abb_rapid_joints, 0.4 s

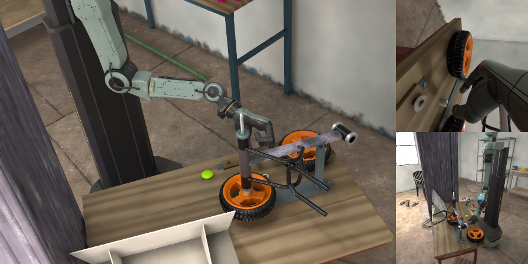R joints -45 0 89 -42 -37 -18, 558 306 770, 74 -34 -59, 42 91 0, 19, tips 20 29 148, 20 82 150, 8 52 90, -14 49 80. Torso joints 656. Base. Camera 1581 -361 1959, -69 30 -66, 49 86 -12
MoveAbsJ [-45.0,0.1,88.7,-41.5,-37.2,-17.9], vmax, fine, tool0;
g_MoveTo 18.7;
Set_thumb [19.5,29.5,148.3];
Set_index [19.9,82.3,150.2];
Set_middle [8.2,52.2,89.5];
Set_ring [-13.5,48.7,80.1];
Set_torso [656.5];
Set_base [0.0,0.0,0.0];

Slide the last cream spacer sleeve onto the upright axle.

MoveAbsJ [-39.8,2.6,84.7,-37.4,-32.8,-23.2], vmax, fine, tool0;
Set_thumb [19.6,29.2,148.4];
Set_index [20.1,82.9,150.6];
Set_middle [7.4,52.2,89.9];
Set_ring [-13.5,48.7,80.2];
